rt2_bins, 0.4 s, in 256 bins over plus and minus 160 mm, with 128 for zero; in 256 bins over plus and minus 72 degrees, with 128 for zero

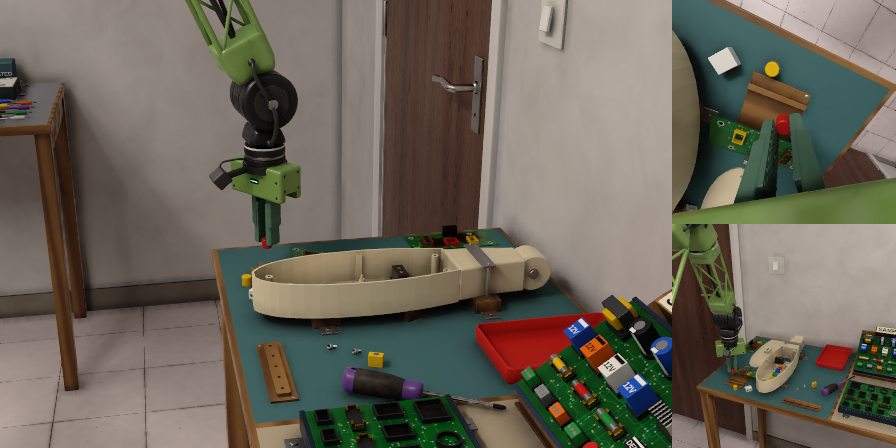R 735 112 854, 0 0 -100, -62 79 0, 14. Base. Camera 583 -1248 1414, 18 92 -36, 98 -19 0

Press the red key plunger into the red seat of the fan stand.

0 139 62 154 128 128 160 254 128 128 128
